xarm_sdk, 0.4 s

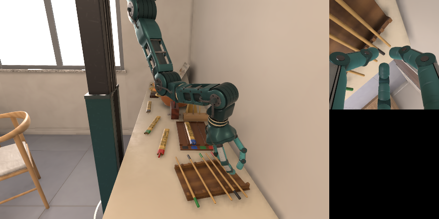R 369 -415 93, 35 -33 -88, 34 -83 44, 21, tips 0 -19 152, 16 9 153, -16 9 152. Base. Camera 107 -855 460, 8 93 -35, 100 -8 1
arm.set_servo_cartesian([369.0, -415.1, 92.6, 153.1, -10.4, 27.4])
arm.set_gripper_position(119)
arm.move_thumb(0.0, -18.8, 152.1)
arm.move_index(15.9, 9.2, 152.7)
arm.move_middle(-16.2, 9.4, 152.0)
base.move(0.0, 0.0, 0.0)

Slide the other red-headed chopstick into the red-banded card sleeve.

arm.set_servo_cartesian([387.6, -402.4, 85.8, 157.3, -2.7, 55.0])
arm.set_gripper_position(122)
arm.move_thumb(0.0, -18.9, 152.1)
arm.move_index(16.6, 9.8, 152.1)
arm.move_middle(-16.6, 9.4, 152.1)
base.move(-0.1, 0.0, 0.0)
